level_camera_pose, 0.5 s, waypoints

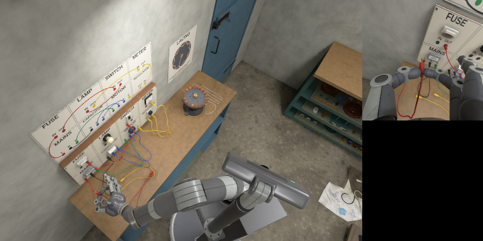R -329 1283 333, -77 41 49, 42 -24 87, 5, tips 0 -16 158, 30 94 176, 0 12 161, -30 94 176. Base. Camera 2381, 6 85 53, 100 -7 0
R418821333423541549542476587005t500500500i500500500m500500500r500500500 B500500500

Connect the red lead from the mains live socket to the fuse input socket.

R411820350440546565557468575000t500515490m500477485r500499501
